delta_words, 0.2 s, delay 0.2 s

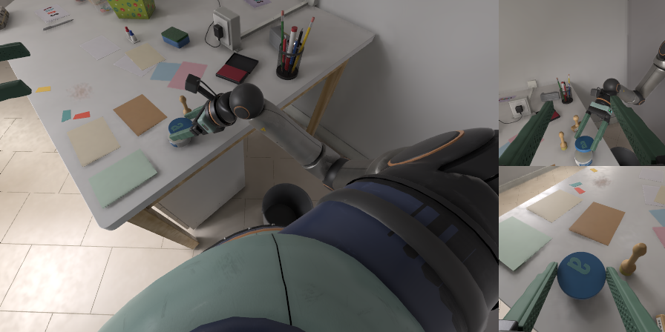R -180 416 348, -77 60 23, 33 5 94, 68. L -328 179 253, 88 7 46, 46 3 -89, 80. Camera 1225, 0 88 48, 100 0 0

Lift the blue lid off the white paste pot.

R right 2 up 13 near 2 tipaway 1 tipright 5 close 10 L right 0
